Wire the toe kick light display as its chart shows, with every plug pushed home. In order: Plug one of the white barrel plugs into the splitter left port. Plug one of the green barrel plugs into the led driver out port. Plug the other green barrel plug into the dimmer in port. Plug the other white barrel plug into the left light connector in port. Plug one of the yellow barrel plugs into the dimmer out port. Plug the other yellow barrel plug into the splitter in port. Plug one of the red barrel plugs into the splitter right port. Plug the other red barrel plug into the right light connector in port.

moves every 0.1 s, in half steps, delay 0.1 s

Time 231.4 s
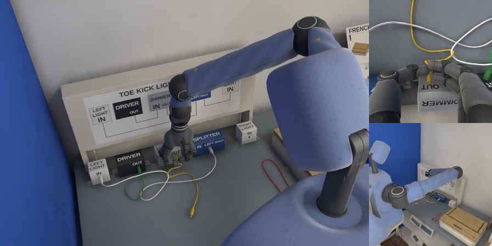C538 R479741496489599500406490469000t500487659i515504660m485512660e588614498

R498498501t500493500i500511499m500506500
R498496501t500489500i500517500m500510501
R500494500t500489500i500517500m500511501
R501494498t500493500i500510501m500506501
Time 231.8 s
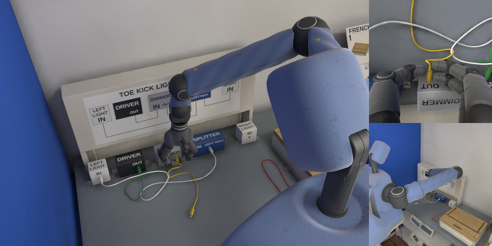C538 R478741497489599500406490469019t500478659i515519660m485520660e588614498

R501488496t500498500m500502500
R500478494i500500501
R503466489t500501500i500499500e503480497
R506456479500498500500
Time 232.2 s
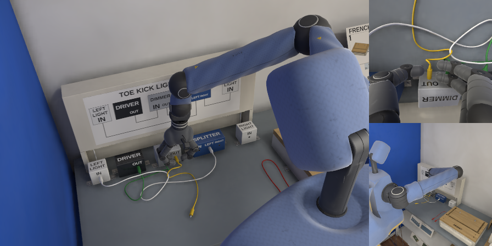C538 R479738496489599499406490468024t500476659i515523660m485522660e589613497

R511450459504484501500
R517454439511466503500
R517466437523452506500e521458492
R513482444529444506500
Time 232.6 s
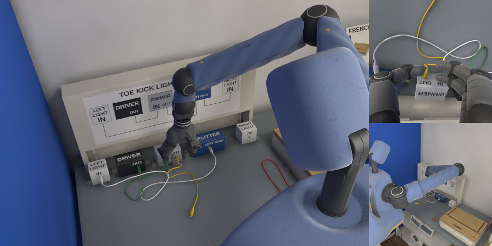C538 R482727485486599507416492447023t500476658i515522660m485522660e594602496

R510492451533440505500
R509496453532438503500
R510496455529438498500e494480493
R510498457525438494500e489478493
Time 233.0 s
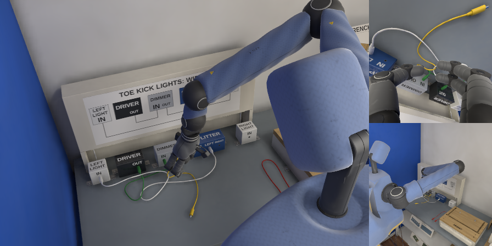C538 R484727477478595520445505417023t500476658i515522660m485522660e594598494

R508498458522438489500
R508498458517436487500
R506498458514434485500
R507498460516436485500e486486494
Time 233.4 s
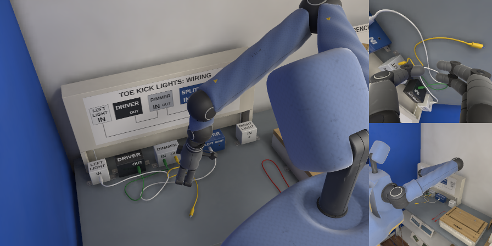C538 R486727468475594524492522403023t500476658i515522660m485522660e591593493

R507498460516436485500e481482491
R507496460514436483500e488482493
R507498460509436481500e488486493
R507498460506436477500e483486493
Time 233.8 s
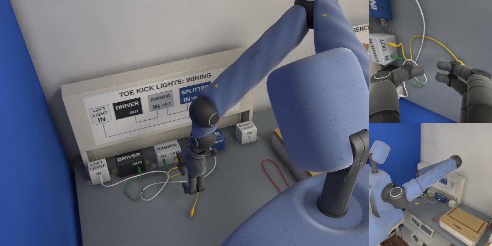C538 R488727458476595521548531418023t500476658i515522660m485522660e585588490

R507500460499436475500e479488492
R504504459494438473500e473490493
R504512459490438472500e465498494
R504518459488440472500e458502494
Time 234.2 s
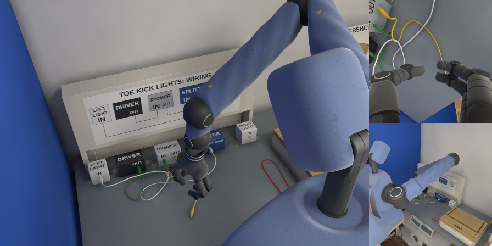C538 R490728449488599510586515451023t500476658i515522660m485522660e578585488

R504518465487450479500e460506493
R505520469489460484500e468512497
R506518477493472492500e477516499
R503514482497484497500e485514500
